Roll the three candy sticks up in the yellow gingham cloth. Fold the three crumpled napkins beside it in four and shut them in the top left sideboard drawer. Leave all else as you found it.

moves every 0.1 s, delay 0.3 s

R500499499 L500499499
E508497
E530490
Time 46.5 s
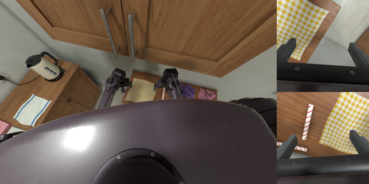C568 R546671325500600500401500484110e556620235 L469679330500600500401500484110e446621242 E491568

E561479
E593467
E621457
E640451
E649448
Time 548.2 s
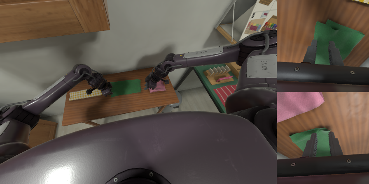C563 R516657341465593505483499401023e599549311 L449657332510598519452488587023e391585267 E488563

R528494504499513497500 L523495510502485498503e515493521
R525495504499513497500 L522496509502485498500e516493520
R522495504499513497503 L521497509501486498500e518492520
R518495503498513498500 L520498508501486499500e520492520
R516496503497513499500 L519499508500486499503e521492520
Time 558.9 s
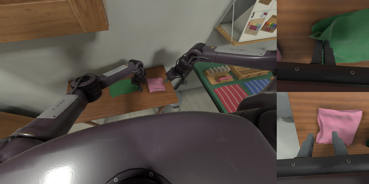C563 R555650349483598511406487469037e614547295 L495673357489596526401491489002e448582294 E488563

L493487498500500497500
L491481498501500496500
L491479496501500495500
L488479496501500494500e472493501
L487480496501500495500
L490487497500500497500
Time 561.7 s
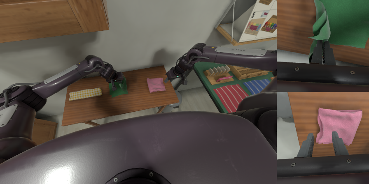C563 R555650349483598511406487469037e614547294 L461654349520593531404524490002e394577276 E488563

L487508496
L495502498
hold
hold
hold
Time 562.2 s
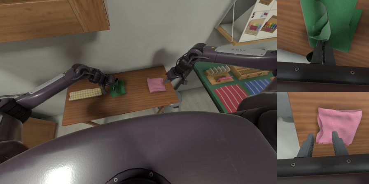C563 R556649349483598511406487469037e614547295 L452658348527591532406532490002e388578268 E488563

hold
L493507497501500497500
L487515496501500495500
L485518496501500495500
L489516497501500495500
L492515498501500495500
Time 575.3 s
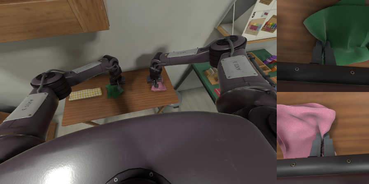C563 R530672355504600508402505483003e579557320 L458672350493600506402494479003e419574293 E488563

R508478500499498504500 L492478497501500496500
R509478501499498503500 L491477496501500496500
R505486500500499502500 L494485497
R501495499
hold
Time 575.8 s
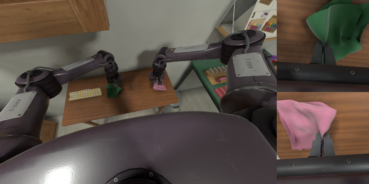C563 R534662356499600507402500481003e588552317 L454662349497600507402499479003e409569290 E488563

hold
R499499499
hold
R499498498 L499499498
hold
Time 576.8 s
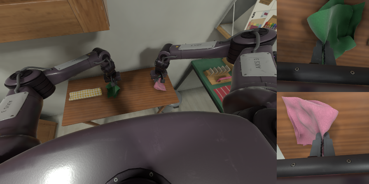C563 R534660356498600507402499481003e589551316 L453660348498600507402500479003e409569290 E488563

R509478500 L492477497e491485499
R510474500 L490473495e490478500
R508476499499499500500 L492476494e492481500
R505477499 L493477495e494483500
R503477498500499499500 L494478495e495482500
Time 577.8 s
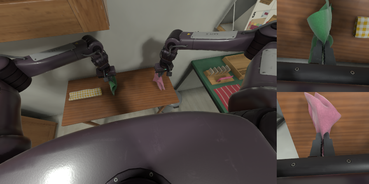C563 R539640355498600507402500479003e596542311 L448640345498600507402500479003e400551288 E488563

R492484492 L500485488e497481497
R489488490 L501488487e498482497
R503504502 L501499499
hold
hold
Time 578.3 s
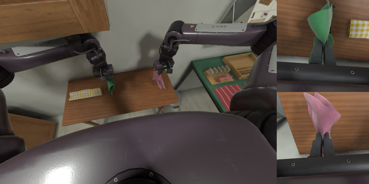C563 R535630352498600507402500479003e596537311 L448634341498600507402500479003e398545287 E488563

hold
hold
hold
hold
hold
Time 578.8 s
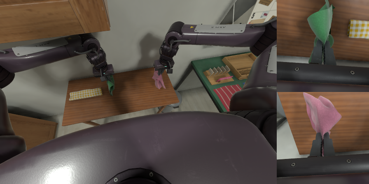C563 R537633354498600507402500479003e597539311 L448634341498600507402500479003e399545287 E488563

hold
hold
hold
hold
hold
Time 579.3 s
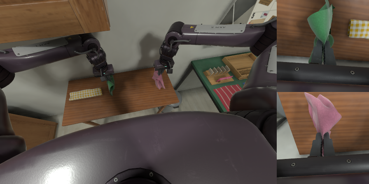C563 R537633354498600507402500479003e597539311 L448634341498600507402500479003e399545287 E488563

hold
hold
hold
hold
hold
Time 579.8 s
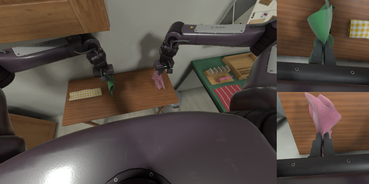C563 R537633353498600507402500479003e597539311 L448634341498600507402500479003e398545287 E488563

hold
hold
hold
hold
hold
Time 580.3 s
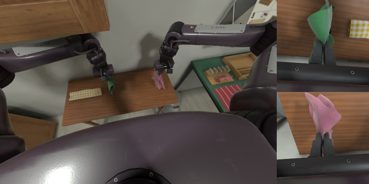C563 R537633353498600507402500479003e597539311 L448634341498600507402500479003e398545287 E488563

hold
hold
hold
hold
hold
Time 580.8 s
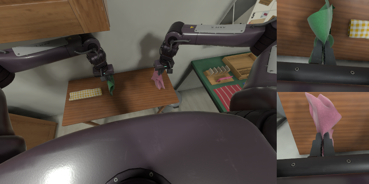C563 R537633353498600507402500479003e597539311 L448634341498600507402500479003e398545287 E488563

hold
R493498496 L500502498
R485496493 L501504497
R482496492 L502505496
R482496492 L502505496
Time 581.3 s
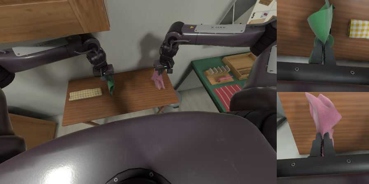C563 R536633353498600507402500479003e596539311 L448634341498600507402500479003e398546287 E488563

R482496492 L501505496500501499500
R483496493 L502505496
R490497495
hold
hold
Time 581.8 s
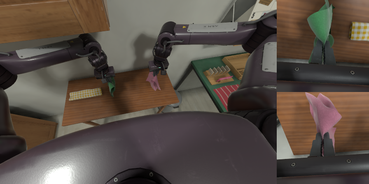C563 R527631350498600507402500479003e591538314 L449637340499600507402500480003e398547287 E488563

hold
R500499499501501500500
hold
R500499499500500500500
B499500500
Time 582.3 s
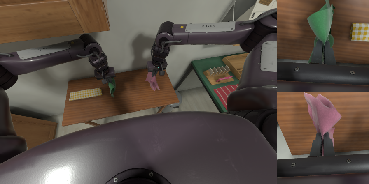C563 R525631349498600507402500480003e590538315 L449638339499600507402500480003e398548287 E488563

B490500500
R500499498 B476500500
B462500501
B451499501
B445499501
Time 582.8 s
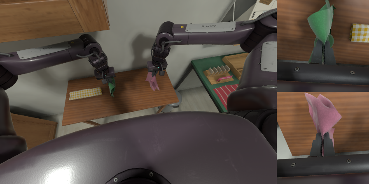C563 R526632348499600506402500480003e591538312 L450638338499600506402500480003e399547284 E488563

L500499498 B444500501
B449500501
B459500500
B472500500
B487500500
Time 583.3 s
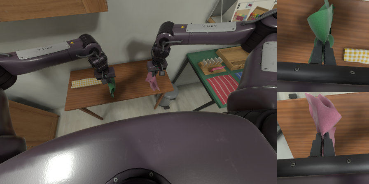C563 R525631349498600508402500480003e590538319 L449637340499600507402500480003e397547291 E488563

hold
hold
hold
hold
hold
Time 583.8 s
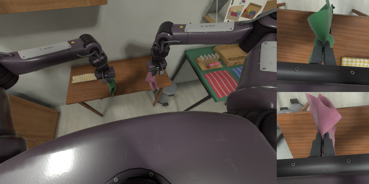C563 R525631350498600507402500480003e589539316 L449638340499600507402500480003e398548288 E488563

hold
hold
hold
hold
hold
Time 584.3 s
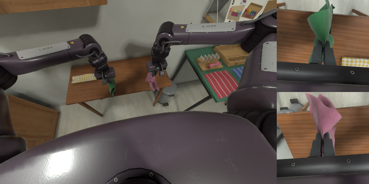C563 R525631349498600507402500480003e590538315 L449638340499600507402500480003e398548287 E488563

hold
hold
hold
hold
hold
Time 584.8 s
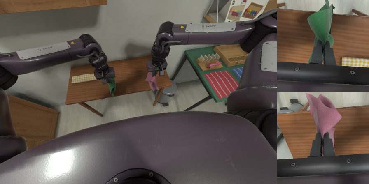C563 R525631349498600507402500480003e590538315 L449638339499600507402500480003e398548287 E488563

hold
hold
hold
hold
hold
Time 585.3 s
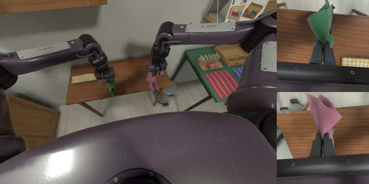C563 R525631349498600507402500480003e590538315 L449638339499600507402500480003e398548287 E488563

R498499499 L500498498
R489497497 L500492496
R479494496 L500486493e500490499
R474493495 L501484491e500482499
R473493495 L501484491e501480499
R474494495 L501484491e501480498
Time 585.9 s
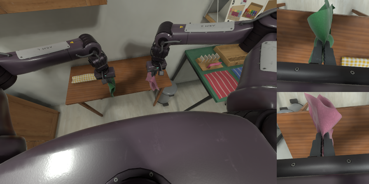C563 R523631349498600507402500480003e589538316 L449636339499600507402500480003e398547287 E488563

R476494495e476494508 L501485492e502481498
R485496497e484493505 L501490495e502489499
hold
L500500498
hold
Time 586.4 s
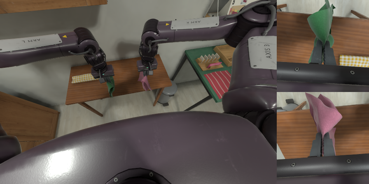C563 R509627346499600507402500480003e576535321 L450627335499600507402500480003e397535285 E488563

hold
hold
R501500498
hold
hold
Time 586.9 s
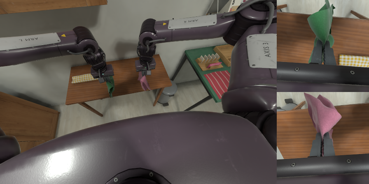C563 R508627347498600507402500480003e576535321 L450627334499600507402500480003e397535285 E488563

R501499499
hold
hold
hold
hold
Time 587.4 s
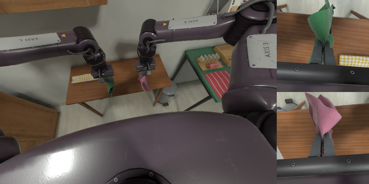C563 R509628347498600507402500480003e577535321 L450628334499600507402500480003e397535285 E488563

E502499
E517490
E539476
E556466
E554468
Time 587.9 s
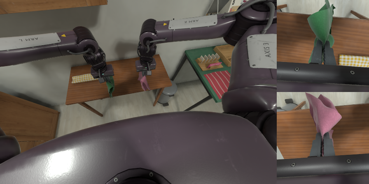C563 R509628347498600507402500480003e577535320 L450628335499600507402500480003e397535285 E489563

hold
hold
hold
hold
hold
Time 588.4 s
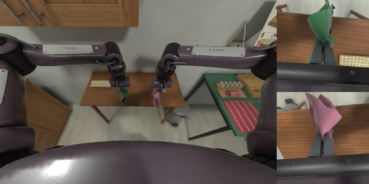C555 R535630339500600507400500504003e595538297 L475630341501600507400500504003e412538306 E502555

hold
hold
hold
B500500502
B499501508
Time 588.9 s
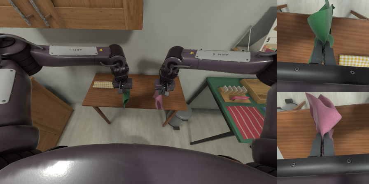C554 R536630338500600507400500505003e596538296 L476630341501600507400500505003e413538306 E503554

B499503519
B498505530
B498507541
B497509550
B496510558
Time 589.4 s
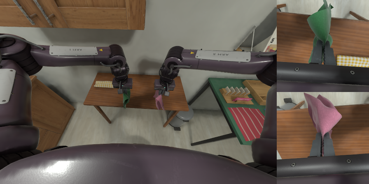C554 R536630338500600507400500505003e593538297 L476630341500600507400500505003e410538305 E503554

B495511565
B495512570
B495513574
B495513577
B495512577
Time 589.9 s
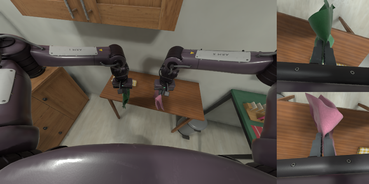C554 R536630338500600507400500505003e595538296 L476630341501600507400500505003e412538306 E503554

B495512576
B495512573
B495512569
B495511563
B496509555
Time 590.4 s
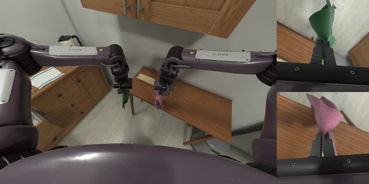C554 R536630338500600507400500505003e593538298 L476630341501600507400501505003e410538303 E503554

B497508546
B498506537
B499504527
B499502516
B500502507
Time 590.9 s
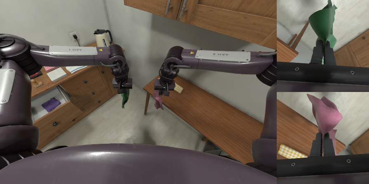C554 R536630338501600507400500505003e596538296 L477630341501600507400501505003e413538306 E503554

B503506508
B508513517
B513522529
B517530541
B521538551
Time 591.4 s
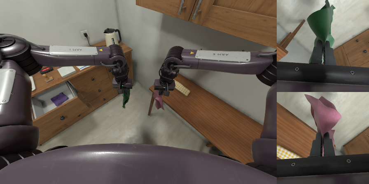C554 R536630339500600508400499505003e592538299 L476630342500600507400500505003e410538307 E503554

B524544559
B526549565
B528552571
B529555574
B530557577
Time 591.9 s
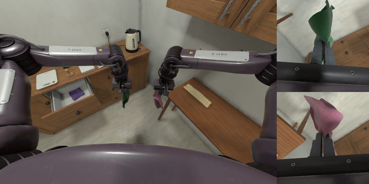C554 R535630338500600507400500505003e594538296 L476630341501600506400500505003e412538306 E503554

B530557577
B529556575
B528553572
B526549566
B524544560
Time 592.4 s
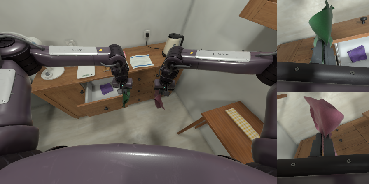C554 R536630338500600507400500505003e590538300 L476630341501600506400500505003e407538305 E503554

B521538552
B517530542
B513523531
B509515521
B504507510
